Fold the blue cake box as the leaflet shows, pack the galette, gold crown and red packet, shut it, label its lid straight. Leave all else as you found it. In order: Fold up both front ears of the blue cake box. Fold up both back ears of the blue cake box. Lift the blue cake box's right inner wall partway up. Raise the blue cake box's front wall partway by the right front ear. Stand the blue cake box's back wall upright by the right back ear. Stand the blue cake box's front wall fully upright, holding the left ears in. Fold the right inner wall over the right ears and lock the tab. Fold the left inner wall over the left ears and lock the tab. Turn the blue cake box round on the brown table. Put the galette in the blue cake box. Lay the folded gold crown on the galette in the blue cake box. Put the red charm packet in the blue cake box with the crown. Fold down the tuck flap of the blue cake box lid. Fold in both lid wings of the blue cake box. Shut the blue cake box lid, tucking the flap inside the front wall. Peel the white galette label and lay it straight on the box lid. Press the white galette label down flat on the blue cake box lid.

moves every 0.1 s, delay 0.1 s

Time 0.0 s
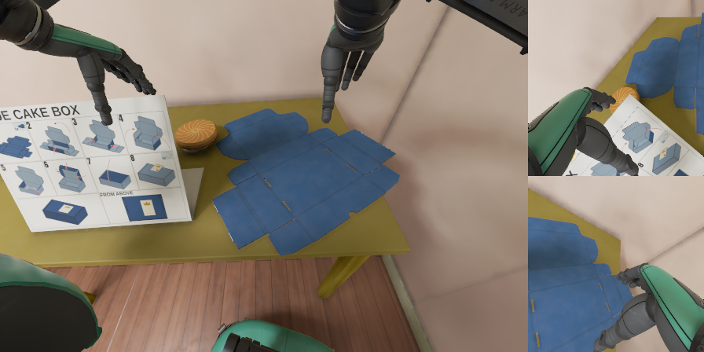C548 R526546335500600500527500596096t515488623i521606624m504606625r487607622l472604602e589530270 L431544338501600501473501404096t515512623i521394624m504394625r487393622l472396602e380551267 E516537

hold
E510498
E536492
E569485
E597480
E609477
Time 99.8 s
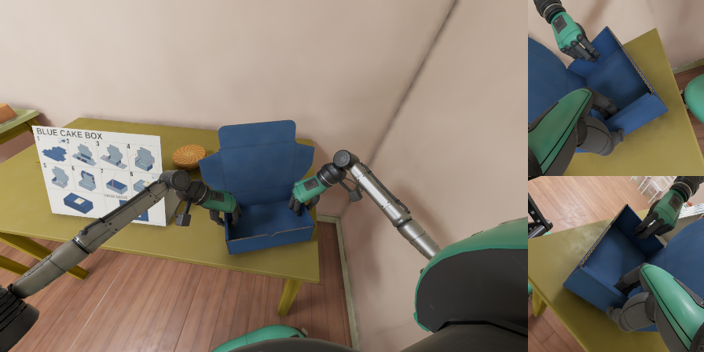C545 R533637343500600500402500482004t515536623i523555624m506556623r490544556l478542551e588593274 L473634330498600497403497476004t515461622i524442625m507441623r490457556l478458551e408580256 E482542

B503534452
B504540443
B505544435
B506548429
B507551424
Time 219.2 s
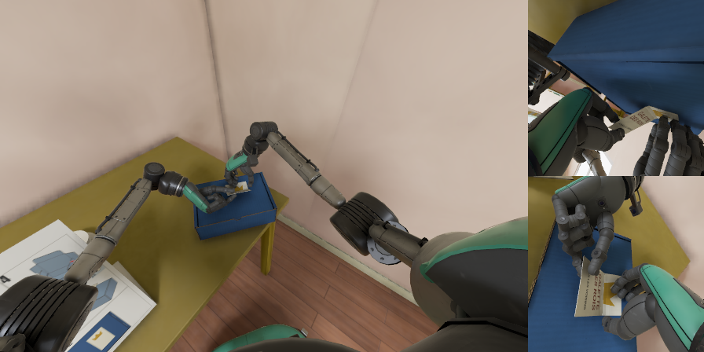C545 R481626363515599496402515514039t515519624i521574625m504573625r488575622l472576609e550585301 L476617347592501540472432567000t514462624i516442625m506456564r490458557l478459551e424585261 E482542

Lt500506500i498489499m500500505r500501503l500501503
Li498494500m500499504r500500502l500500502
Ri500503501 Lm500500502r500500502
Li499500501m500500502l501500502
Ri500502501m499504502 Li500502500m500500502r500500502
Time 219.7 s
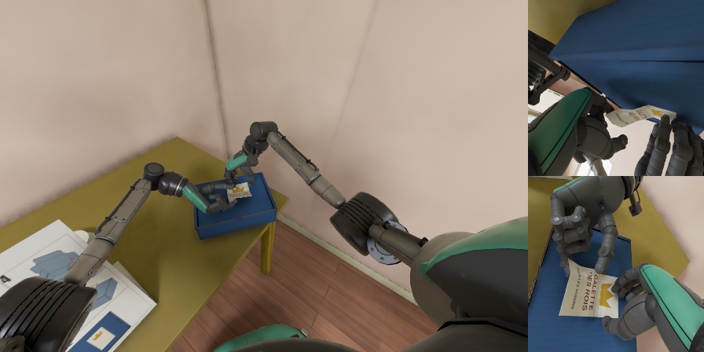C545 R481625363515599496402515514041t515519624i521576626m504575625r488575622l472576609e550585301 L476617347592501540472432567015t515472624i514427624m506456571r490459563l478460557e424586261 E482542

Li500503500m500500502r500500502l501500502
Ri500502500 Li500504500r500500502
Li500504501
Ll500501501
Rm500503501 Li500503500
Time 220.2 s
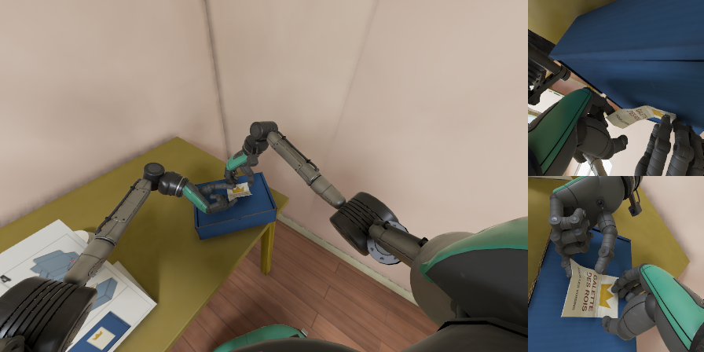C545 R481625363514599496402515514041t515519624i521575626m504575626r488575622l472576609e550585301 L476617347592501540472432567014t515472624i514430625m506457574r490459566l479460559e424586261 E482542

Ri500501500
Li500502500
hold
hold
hold
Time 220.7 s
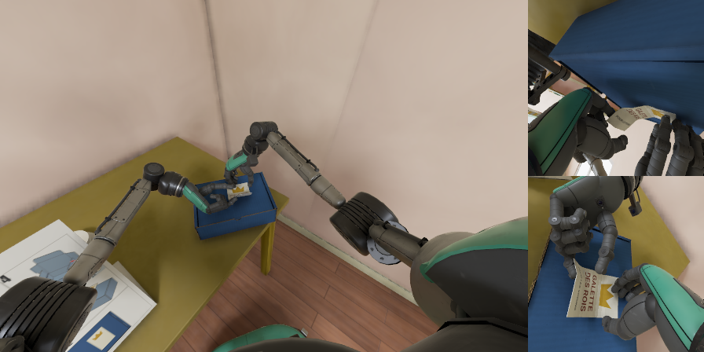C545 R481625363515599496402515514041t515519624i521575625m504575625r488575622l472576609e550585301 L476617346592501540472432567012t515472624i515433626m506457574r490459566l478461560e424586261 E482542

Rm500503501 Li500501500
Ri501500500m500502501
hold
hold
R502501499499500499500 L500500501502501501500i501500500
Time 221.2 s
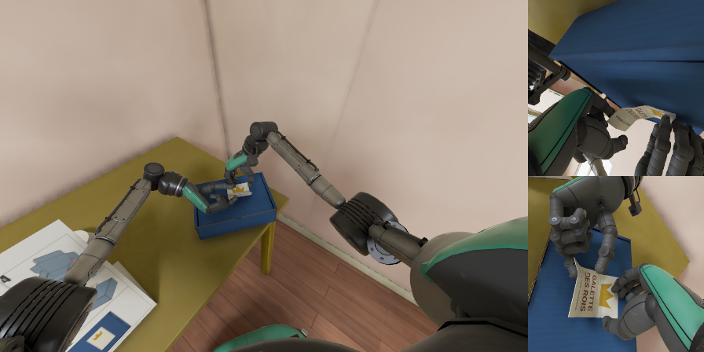C545 R481626363515599496402515514041t515519624i521575625m504575625r488575622l472576609e550585301 L476617346592501540472432567012t515472624i515434626m506457574r490459566l478461560e424586261 E482542

R501495499499498500500 L500499501504503503500
R497493499499492504500i500499500 L501499501507506506500i500499499
R492494500500487509500i499499500m500499500 L502499501510508509500
R490496500500484512500m500498499 L502499500511509511500
R490497500500484512500 L502499500512510512500i500499500
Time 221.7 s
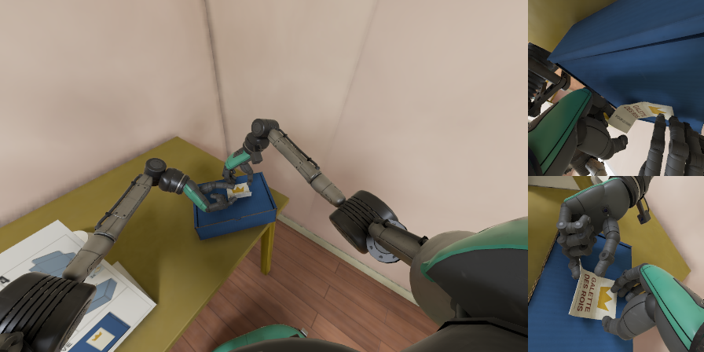C545 R480624363509600496400509504041t515519624i522574625m504576626r488575622l472576609e549584301 L477617346594505533482424562012t515472624i515434625m506456574r490459566l478461560e424584262 E482542

R494499500500489508500 L502499500512510512500
R498500500 L502500499512509513500i500499501
L502500499512508514500
L503500499512507514500
L504501499511507513500i499500500
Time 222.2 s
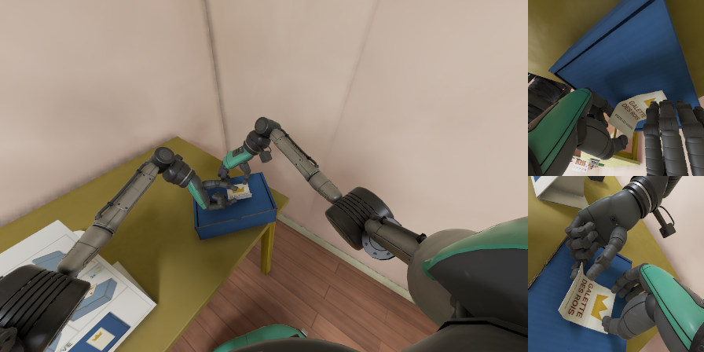C545 R477623363498600497401497488040t515519624i521574625m504575625r488575622l472576609e547583302 L478618346596522520511411544013t515472624i515432626m506456574r490459566l478461560e422582262 E482542

L504502499510506513500
L502501499508504511500i499501500
L501501499506502508500
L500501499503501504500i500501500
hold
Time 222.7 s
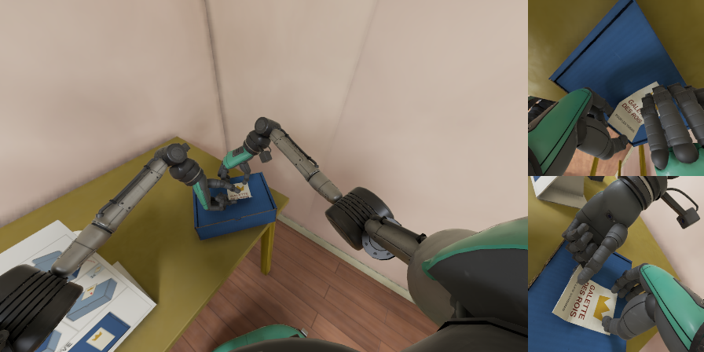C545 R476623363498600497401497488040t515519624i521574625m504575625r488575622l472576609e547583302 L479619345591538517533410527013t515472624i515432626m506456574r490459566l478461560e419581262 E482542

hold
hold
hold
L501499499
Li500501499
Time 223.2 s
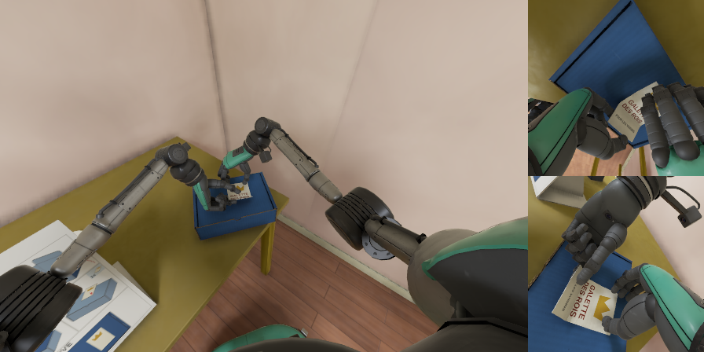C545 R477623363498600497401497488040t515519624i521574625m504575625r488575622l472576609e547583302 L479619345591539517534410527012t515472624i515433626m506456574r490459566l478461560e419581262 E482542

hold
hold
hold
R500502499 L499500500500498500500i500499500
R500505499 L498500501500496500500
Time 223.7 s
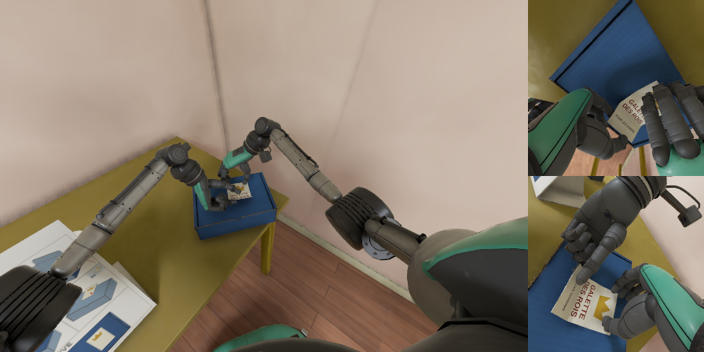C545 R477623363498600497401497488040t515519624i521574625m504575625r488575622l472576609e547583302 L479619345591539517534410527012t515472624i515434625m506456574r490459566l478461560e419582262 E482542

hold
L498500501
R500500500 Li500499501
hold
hold
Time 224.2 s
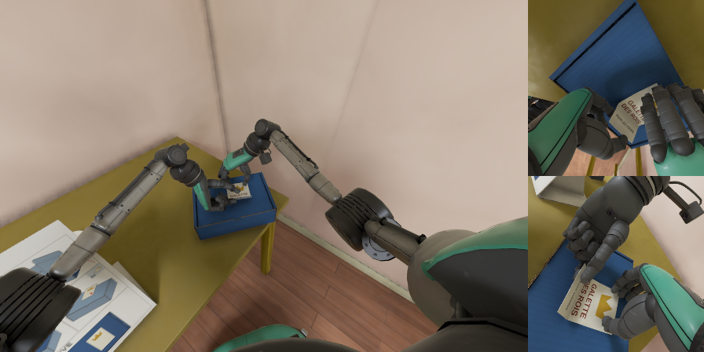C545 R477625363498600497401497488040t515519624i521574625m504575625r488575622l472576609e547583302 L479619346590539520533410528012t515472624i515433625m506456574r490459566l478461560e419582261 E482542

hold
L502500499e498498501
R501500499 L503500499
R502500499 L503500499i500501500
R503501499 L503500499
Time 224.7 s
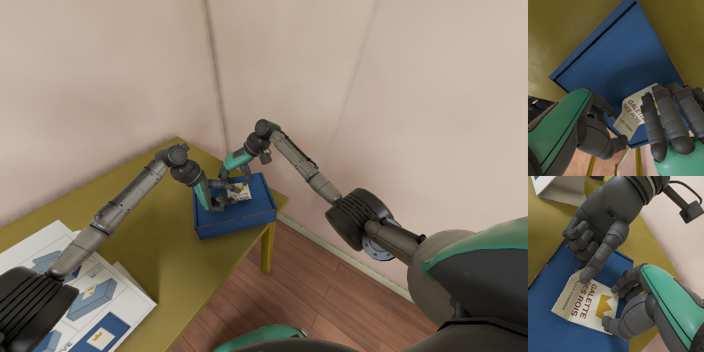C545 R477625363498600497401497488040t515519624i521574625m504575625r488575622l472576609e547583302 L479619345590539520533410528013t515472624i515432626m506456574r490459566l478461560e419581261 E482542

R503501499
R502502499 Li500501499
R501504500
R501506500
R500507500
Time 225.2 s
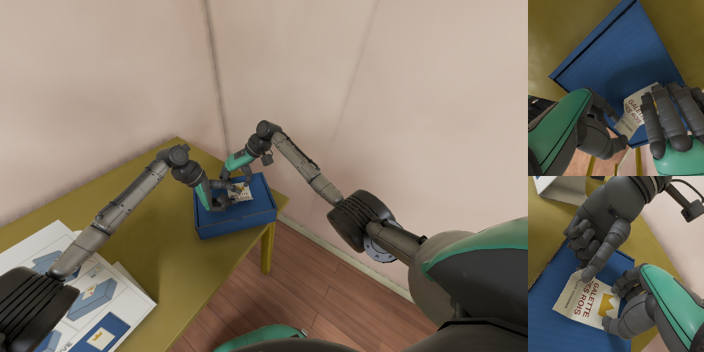C545 R478626362498600497401497488040t515519624i521574625m504575625r488575622l472576609e548584301 L480619345590539520533410528012t515472624i515433625m506456574r490459566l478461560e419582261 E482542

R500507499 Li499500500
R500507499
L500500501
R501507500t500501500
Rm500500501
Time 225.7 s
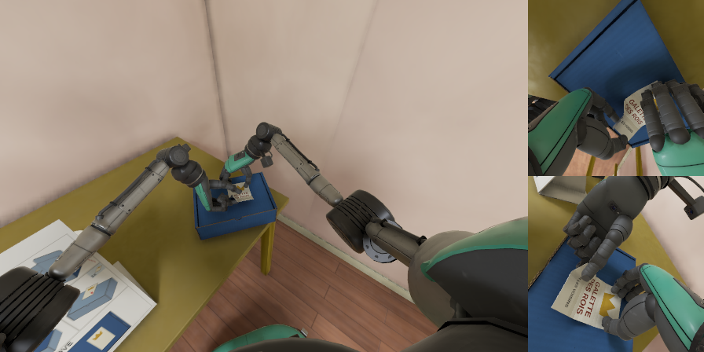C545 R477627363498600497401498488040t515519624i521574625m504574625r488575622l472576609e548584302 L480619345590539520533410528012t515472624i515433625m506456574r490459566l478461560e419582262 E482542

hold
Li500500501
Rt500502501 L500500502
hold
hold
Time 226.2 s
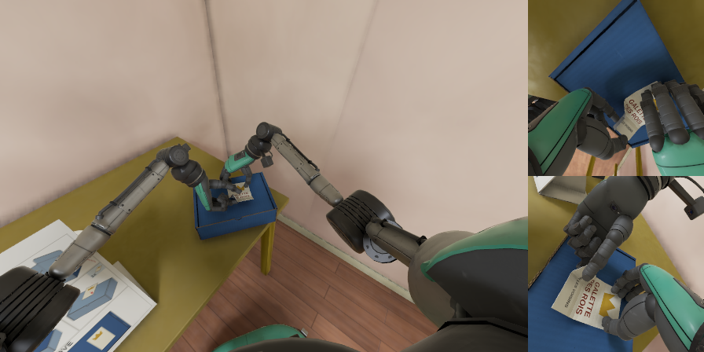C545 R478627363498600497401497488040t515519624i521574625m504574625r488575622l472576609e548584302 L480619346590539520533410528013t515472624i515432626m506456574r490459566l478461560e419582262 E482542

Rt499502500
hold
Li500501499
L500501501
L499501500i500501499
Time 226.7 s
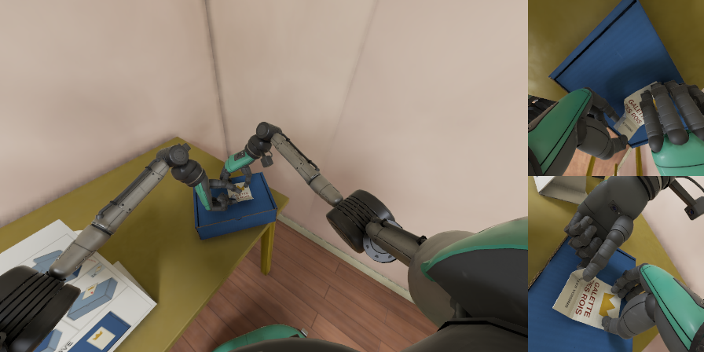C545 R478626363498600497401498488040t515519625i521574625m504574625r488575622l472576609e548584302 L480619346590539520533410528013t515472624i515433626m506456574r490459566l478461560e419581262 E482542

L498501498
L498500497
L499500497
Rt499502499
L499501499
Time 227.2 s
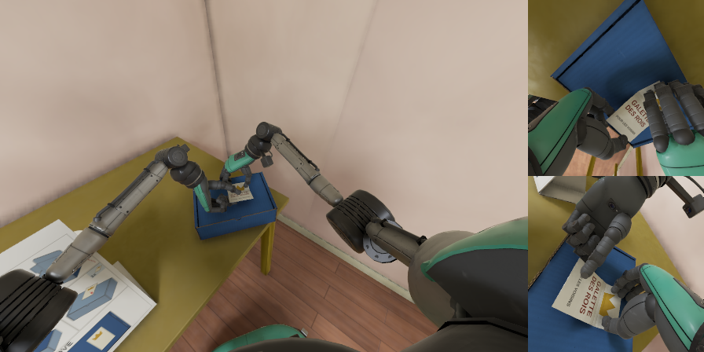C545 R477626363498600497401498488040t515519625i521574625m504574625r488575622l472576609e548584302 L479619344590539520533410528012t515472624i515434625m506456574r490459566l478461560e418582261 E482542

hold
L499500500i500499501
hold
Rt499503500
hold
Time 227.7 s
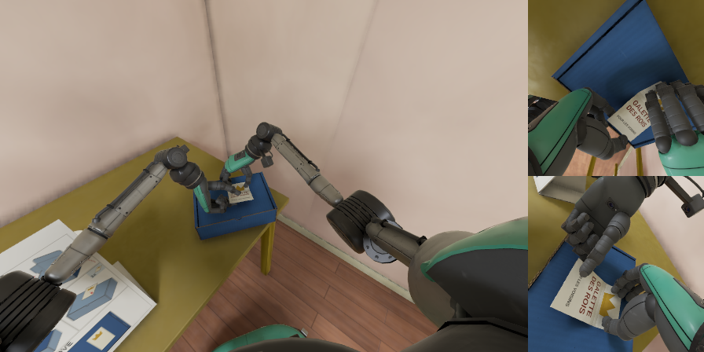C545 R477627363497600497401497488040t515519624i521574625m504574625r488575622l472576609e548584301 L479619344590539520533410528013t515472624i515433626m506456574r490459566l478461560e418582260 E482542

Li499500500
hold
Rm501500501 L500500500
Li500501499
Rt499504500
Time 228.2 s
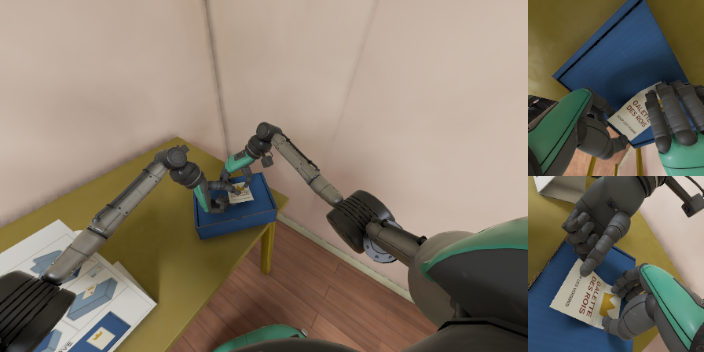C545 R478627363498600497401497488040t515519624i521574625m504574625r488575622l472576609e548584301 L479619344590539520533410528013t515472624i515432626m506456574r490459566l478461560e418582260 E482542

Rt498504500
L500500500
Rm500500501 Li500501500
hold
hold
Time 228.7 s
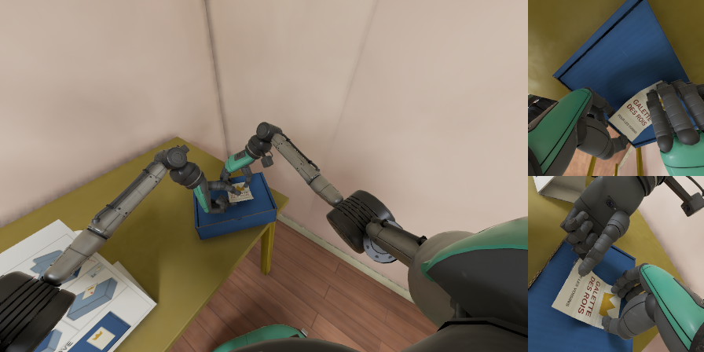C545 R478627363498600498401497488040t515519624i521574625m504574625r488575622l472576609e548584301 L479619344590539520533410528012t515472624i515434625m506456574r490459566l478461560e417582260 E482542

Ri500499500m500499500r500499500l500498500 L499500495
Rt499508500i500493500m500493500r500493500l500493500 L497500489
Ri500492500m500492500r500492500l500494500 L496499486
R500507500t501515497i500493499m500496499r500495500l500496500 L495497487
R500502499t503531490i500487496m500493497r500495500l500496500 L493491491
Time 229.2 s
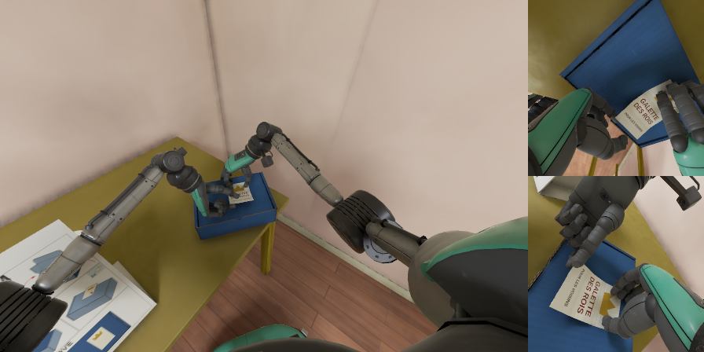C545 R478626363498600497401498488033t515520625i521569625m504569625r488569622l472571609e548584302 L478619340590539520533410528012t515472624i515434625m506456574r490459566l478461560e415584257 E482542

R500497498t504541484i499482494m500491497l500495500 L490485493
R503493496501500500500t503528488m500491498r500497500 L487478495
R506493492t501513495i500491497m500494499 L487473497
R507496490501500500500t498479509i501505503m500503503 L489476499
Rt498479508 L494487500
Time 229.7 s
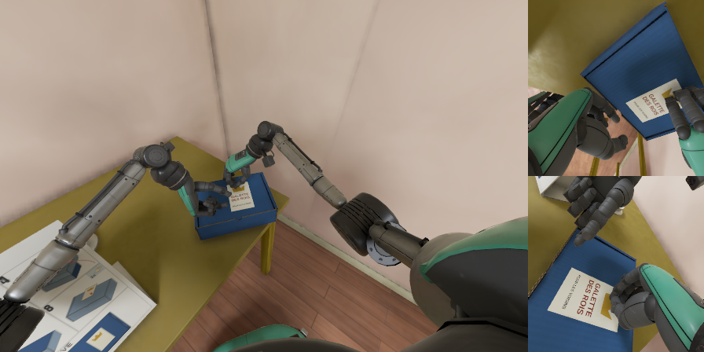C545 R479625361499600498401498488000t517551616i520558623m504558622r488564622l472566609e551586300 L473610335590539520533410528012t515472624i515434625m506456574r490459566l478461560e410582254 E482542

R502500499 L498497500
hold
R500500500
L500499500
R501499498 L499496500
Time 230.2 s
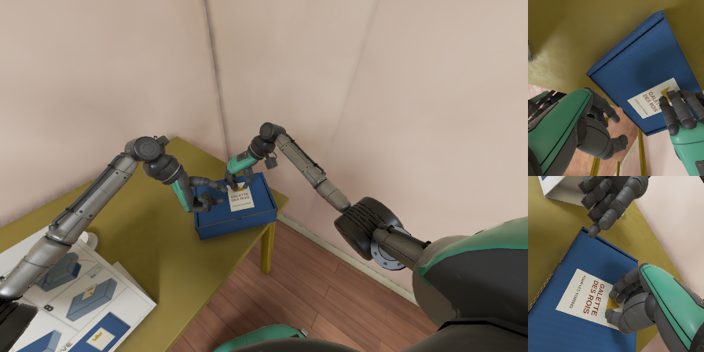C545 R480625359498600498401498488017t515531624i521563626m504563625r488564622l472565609e552587299 L471606335590539520533410528012t515472624i515434625m506456574r490459566l478461560e409581254 E482542

R503499497501500500500 L496491500
R505499496 L494489500
R504498496 L494487500
R503499497 L492481501
L488473503
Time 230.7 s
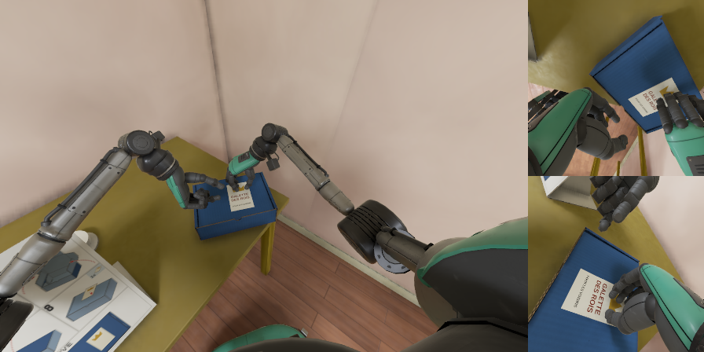C545 R482624358498600499401498488017t515531624i521563626m504563625r488564622l472565609e554588298 L469602336590539520533410528012t515472624i515434625m506456574r490459566l478461560e408580254 E482542

L489477502
L495489501
L499498500
hold
hold
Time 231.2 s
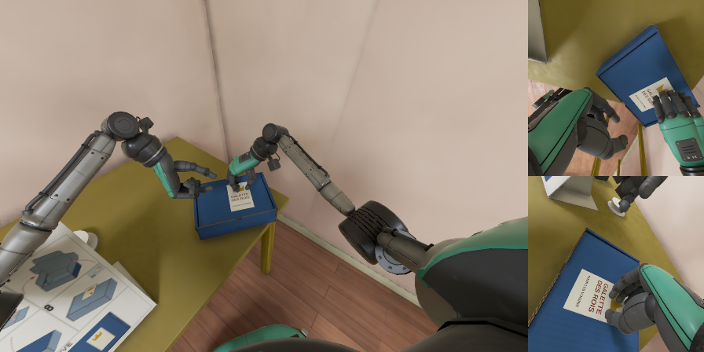C545 R482624358498600499401498488017t515531624i521563626m504563625r488564622l472565609e555588297 L465594336590539520533410528012t515472624i515434625m506456574r490459566l478461560e406577256 E482542

hold
hold
L500500499
hold
L500500499
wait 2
R501503499505500503500
R501507498509500505500
R501509498507500504500
R500508499
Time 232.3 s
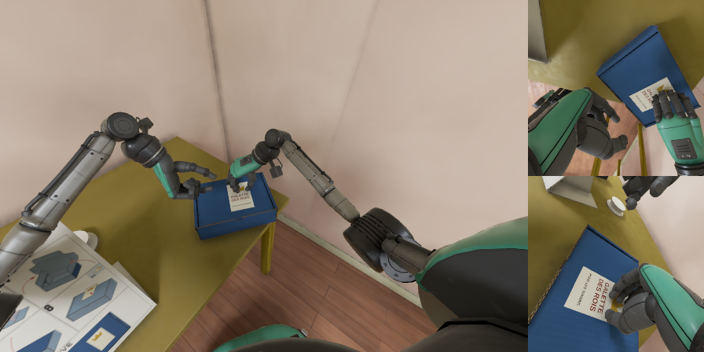C545 R482626358494600507401495488017t515531624i521563626m504563625r488564622l472565609e557590295 L465594336590539520533410528012t515472624i515434625m506456574r490459566l478461560e406577256 E482542

R500506500
hold
R500502500
R499497497
R495494484
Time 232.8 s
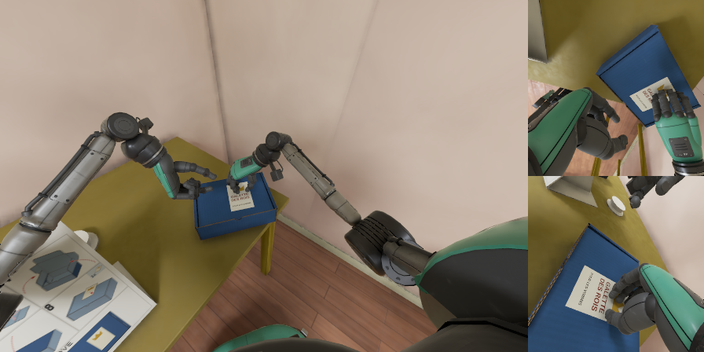C545 R482626358494599508401494488017t515531624i521563626m504563625r488564622l472565609e558591294 L465594336590539520533410528012t515472624i515434625m506456574r490459566l478461560e406577256 E482542

R492494471
R493499472
R495505483
R498509493
R499509498
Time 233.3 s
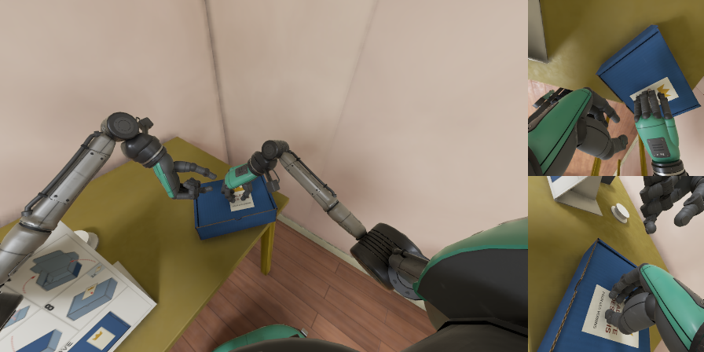C545 R479626347493599508401494488017t515530624i521563626m504563625r488564622l472565609e560595289 L465594336590539520533410528012t515472624i515434625m506456574r490459566l478461560e406577256 E482542

R500506500
hold
R500502500
R501497500t501500501
R510494497
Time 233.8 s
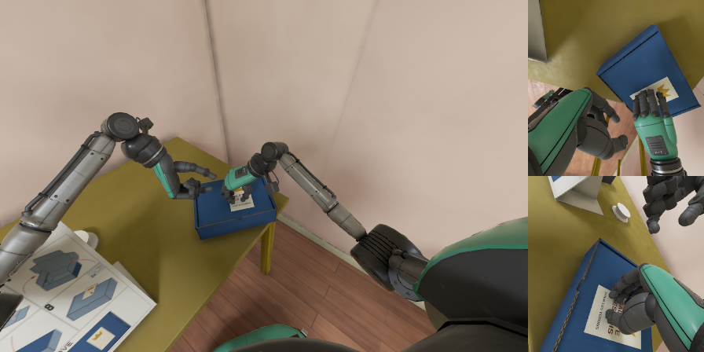C545 R479627347494599508401495488017t514531624i521563626m504563625r488564622l472565609e560595289 L465594336590539520533410528012t515472624i515434625m506456574r490459566l478461560e406577256 E482542

R519493493
R519499493
R512505496 L501499499
R504508499
R500508500
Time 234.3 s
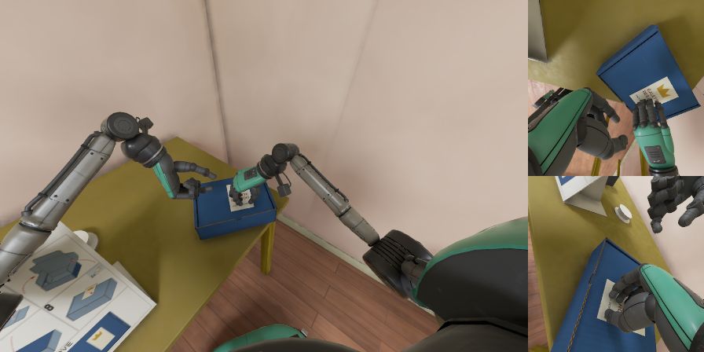C545 R486626345493599508401494488017t515531625i521563626m504563625r488564622l472565609e566596286 L465594336590539520533410528012t515472624i515434625m506456574r490459566l478461560e406577256 E482542

R500507500
R500508500
Rt499500499
hold
hold
hold
